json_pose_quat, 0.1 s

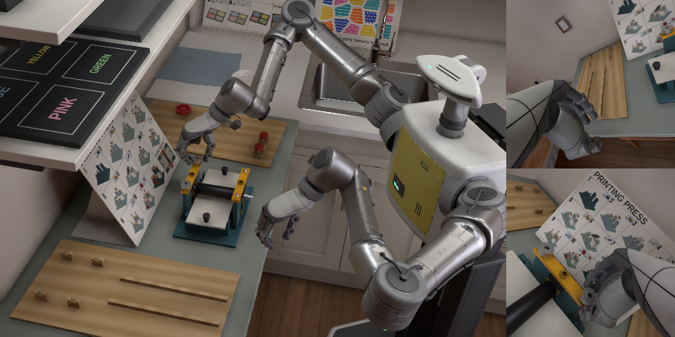R 619 -348 144, -2 -2 -100, 97 -22 -2, 31, tips 15 27 134, 25 74 135, 7 74 135, -11 44 68. L 526 58 183, 0 -1 -100, -100 3 0, 30, tips 15 -28 134, 25 -74 135, 7 -73 135, -11 -74 131. Base. Camera 1001 1096 1235, -29 -75 -60, -95 32 6
{"right": {"position": [0.619, -0.348, 0.144], "rotation": [0.000, -0.782, -0.623, 0.013], "gripper": 0.031, "thumb": [0.015, 0.027, 0.134], "index": [0.025, 0.074, 0.135], "middle": [0.007, 0.074, 0.135], "ring": [-0.011, 0.044, 0.068]}, "left": {"position": [0.526, 0.058, 0.183], "rotation": [0.003, 0.698, -0.716, 0.003], "gripper": 0.030, "thumb": [0.015, -0.028, 0.134], "index": [0.025, -0.074, 0.135], "middle": [0.007, -0.073, 0.135], "ring": [-0.011, -0.074, 0.131]}, "base": [0.000, 0.000, 0.000]}

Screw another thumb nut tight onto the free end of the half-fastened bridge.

{"right": {"position": [0.620, -0.350, 0.146], "rotation": [0.001, -0.638, -0.770, 0.001], "gripper": 0.032, "middle": [0.007, 0.075, 0.135], "ring": [-0.011, 0.044, 0.071]}, "left": {"position": [0.526, 0.057, 0.183], "gripper": 0.029}}
